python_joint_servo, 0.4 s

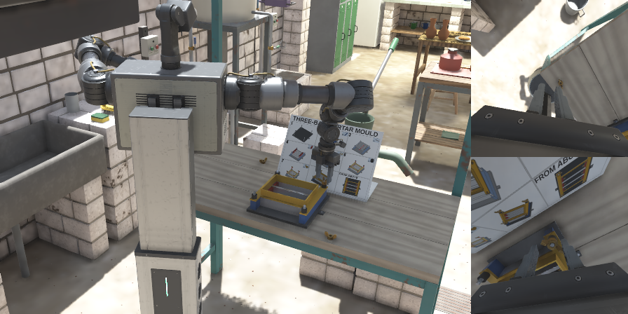R joints 85 81 -120 105 -56 -9 -28, 335 -558 961, 0 0 -100, -65 -76 0, 45. L joints 99 28 -115 129 -69 -6 26, 399 198 1074, 0 0 -100, 31 -95 0, 20. Torso joints 916. Base. Camera -1524 -358 1933, 90 8 -43, 9 -100 1
right.servo_j([1.485, 1.411, -2.094, 1.826, -0.978, -0.157, -0.495])
right.gripper.move(0.045)
left.servo_j([1.736, 0.495, -2.004, 2.254, -1.205, -0.105, 0.453])
left.gripper.move(0.020)
torso.move(0.916)
base.move(0.000, 0.000, 0.000)

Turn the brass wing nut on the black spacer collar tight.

right.servo_j([1.465, 1.413, -2.093, 1.834, -0.968, -0.165, -0.738])
left.servo_j([1.736, 0.492, -2.003, 2.253, -1.206, -0.104, 0.455])
